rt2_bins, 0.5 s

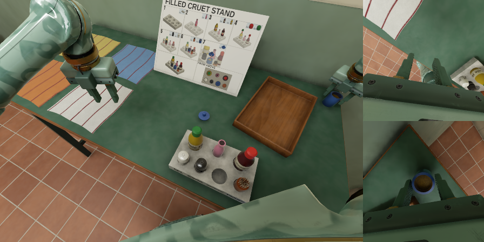R 415 -727 847, 6 -21 -98, -94 -34 2, 49. L 514 111 975, 0 0 -100, -27 -96 0, 42. Base. Head -15 56. Camera 148 -19 1327, 54 -14 -83, -26 -97 0

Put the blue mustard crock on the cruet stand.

0 128 128 127 128 128 128 168 128 128 128 128 128 128 158 128 128 128 128 128
